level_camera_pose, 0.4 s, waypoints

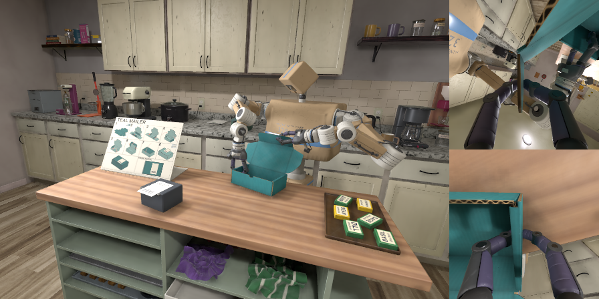R 82 446 1116, 4 100 4, -77 0 64, 2, tips 0 -17 144, 0 2 144. L 272 250 1133, -68 24 70, -56 46 -69, 0, tips 0 4 144, 0 -9 146. Base. Camera 468, 1 27 96, 100 -3 0
R521612529504600504423500564002t500500500i500500500 L568563533432524570444546431000t500500500i500500500 B500500500

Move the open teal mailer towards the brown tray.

R520612529503600504423500564000t500527486i500464472 L566559530429527565439522424000t500474482i500542469
